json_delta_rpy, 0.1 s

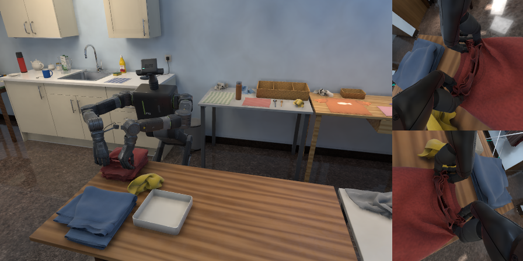R 616 -83 89, -29 -23 -93, 73 58 -37, 1, tips 18 44 122, 22 61 126, 4 59 125, -13 54 122, -27 56 109. L 614 71 89, -30 22 -93, -74 56 37, 1, tips 17 -42 123, 21 -59 125, 4 -57 125, -12 -52 122, -28 -54 110. Base. Camera 1687 714 843, -88 -23 -42, -24 97 -2

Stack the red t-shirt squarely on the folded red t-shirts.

{"right": {"position": {"x": 0.6, "y": 0.1, "z": -1.3}, "grip": 0.00}, "left": {"position": {"x": 0.2, "y": 0.2, "z": -1.4}, "grip": 0.00}}
